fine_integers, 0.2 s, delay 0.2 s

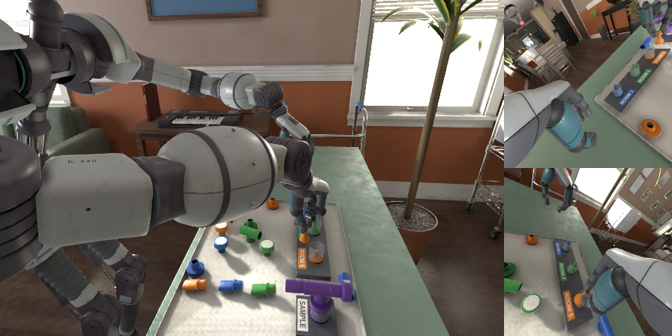R 741 -87 141, -1 0 -100, 65 76 0, 0, tips 21 44 153, 25 70 155, 9 56 79. L 706 300 148, 0 1 -100, -94 35 1, 35, tips 22 -30 153, 30 -86 154, 6 -86 154. Base. Camera 702 -713 592, -14 89 -43, 99 14 -3
74126,-8731,14122,-10786,-29431,27,0,2122,4355,15283,2491,7022,15522,872,5612,7895,70621,30034,14840,-17873,25819,112,3512,2155,-3028,15293,3001,-8577,15447,563,-8584,15423,0,0,0

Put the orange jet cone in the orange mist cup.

77253,-8464,13056,-10846,-29490,7,0,2293,5332,15066,2591,5973,15180,873,5638,7900,70588,30025,14808,-17875,25829,102,3490,2168,-3024,15289,2998,-8588,15428,568,-8641,15420,0,-8,2
